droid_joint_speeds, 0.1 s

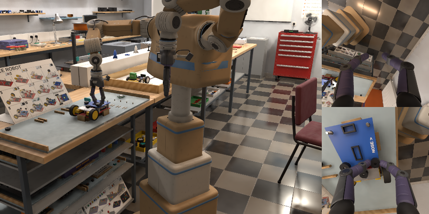R joints 89 47 -109 115 -72 -9 51, 324 -304 87, 0 0 -100, -27 96 0, 18, tips 0 -18 146, 0 17 146. L joints 140 46 -122 128 -75 30 37, 308 308 301, 0 -1 -100, 63 78 0, 31, tips 0 24 146, 0 -23 147. Torso joints 608. Base. Camera 907 1163 588, -53 -79 -32, -83 55 2

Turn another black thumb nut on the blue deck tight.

[0.01, 0.01, 0.00, 0.03, -0.01, 0.00, 2.02, 0.97, 0.000, 0.000, 0.000, 0.000, 0.000, 0.000, 0.01, 0.00, 0.00, 0.00, -0.01, 0.01, -0.01, 0.75, 0.000, 0.000, 0.000, 0.000, 0.000, 0.000, -0.004, 0.000, 0.000, 0.00]
